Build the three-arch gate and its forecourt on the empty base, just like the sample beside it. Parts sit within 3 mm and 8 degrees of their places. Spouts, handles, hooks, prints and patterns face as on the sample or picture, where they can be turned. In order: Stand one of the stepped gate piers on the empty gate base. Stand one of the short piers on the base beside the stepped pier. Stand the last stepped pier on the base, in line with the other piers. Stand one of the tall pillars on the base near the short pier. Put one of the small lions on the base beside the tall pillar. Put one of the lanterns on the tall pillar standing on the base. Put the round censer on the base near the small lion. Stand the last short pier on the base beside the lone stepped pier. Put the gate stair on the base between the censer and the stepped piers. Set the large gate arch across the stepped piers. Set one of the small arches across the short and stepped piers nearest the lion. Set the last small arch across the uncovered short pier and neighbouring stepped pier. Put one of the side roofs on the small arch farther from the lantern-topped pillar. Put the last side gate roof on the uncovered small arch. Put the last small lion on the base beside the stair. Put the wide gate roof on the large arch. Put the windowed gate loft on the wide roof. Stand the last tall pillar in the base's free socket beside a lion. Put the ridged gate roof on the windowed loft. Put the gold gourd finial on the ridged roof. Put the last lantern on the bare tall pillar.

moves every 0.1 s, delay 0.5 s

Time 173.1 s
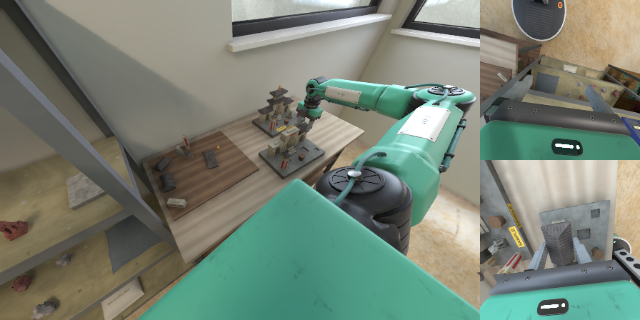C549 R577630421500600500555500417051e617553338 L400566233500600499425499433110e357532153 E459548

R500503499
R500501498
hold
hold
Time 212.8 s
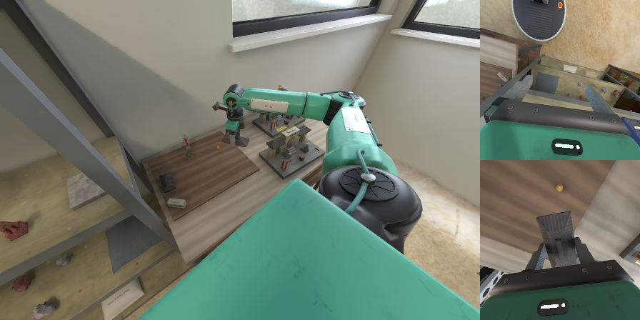C549 R492626395499600500524500597057e583568364 L400566232500600499425499433110e357532153 E459548

R526490504500481500500
R527490504500482500500
R528490505500482499500
R529490505500482499500
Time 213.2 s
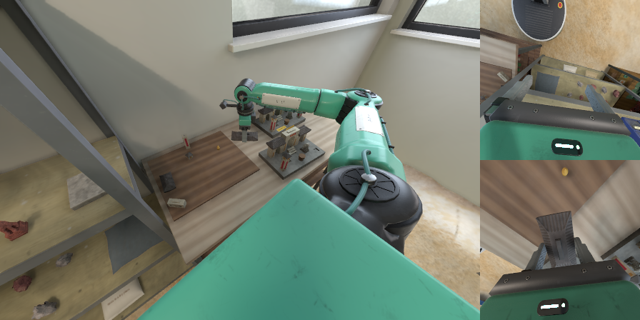C549 R503621397499600501495499600057e591565360 L400566232500600499425499433110e357532153 E459548

R531489505500482500500
R539488506500487500500
R547488507500492500500
R551489508
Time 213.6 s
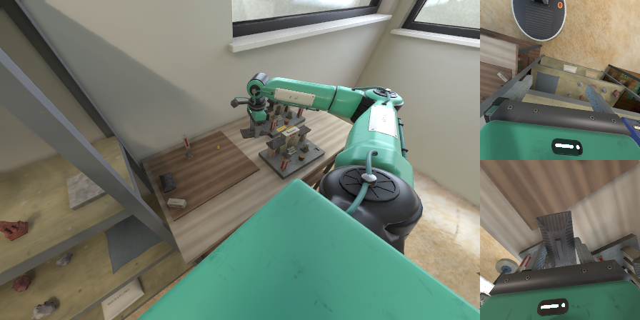C549 R515617399499600501467499594057e599561355 L400566233500600499425499433110e357532153 E459548

R551491509
R547496508
R540503507
R527511505
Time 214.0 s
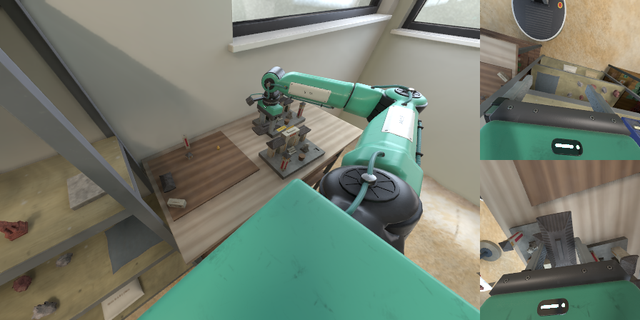C549 R531613403499600500446499584057e609557347 L400566233500600499425499433110e357532153 E459548

R515516502
R506515500
R501510498
R499504498
